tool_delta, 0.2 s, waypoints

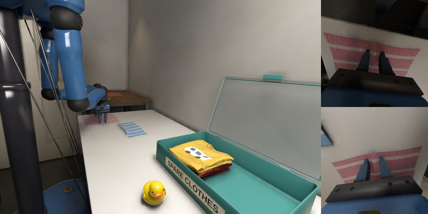R -405 375 1062, 0 100 0, -86 0 -51, 29. L -502 375 1225, 0 100 0, 86 0 51, 28. Base. Camera 1169, 1 22 97, 100 -6 0

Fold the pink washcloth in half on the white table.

R501500503500500500497 L500500503501499500497 B500500500
